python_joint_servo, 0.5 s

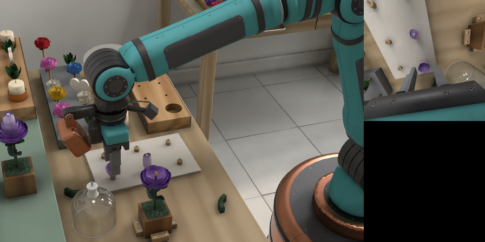R joints -17 18 88 0 74 2, 793 228 56, 0 0 -100, -27 96 0, 40. Camera 765 1137 835, -11 -80 -59, -99 10 5
arm.servo_j([-0.302, 0.308, 1.544, -0.001, 1.284, 0.029])
arm.gripper.move(0.040)

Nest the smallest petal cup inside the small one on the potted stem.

arm.servo_j([-0.301, 0.310, 1.550, -0.001, 1.277, 0.029])
arm.gripper.move(0.037)
